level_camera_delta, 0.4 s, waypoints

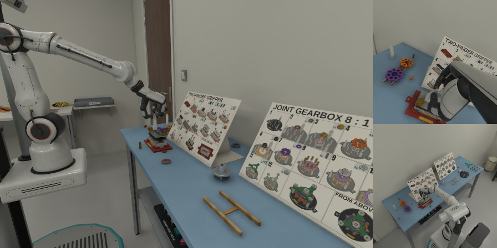R -168 250 1020, -4 98 18, 92 -4 38, 1, tips 25 50 154, 26 81 155, 9 64 89, -14 61 79, -31 59 72. Base. Camera 387, 0 26 96, 100 1 0

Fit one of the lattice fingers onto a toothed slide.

R499507500500500500499t501511496i501491496m500499500r500500500l501500500 B500500500
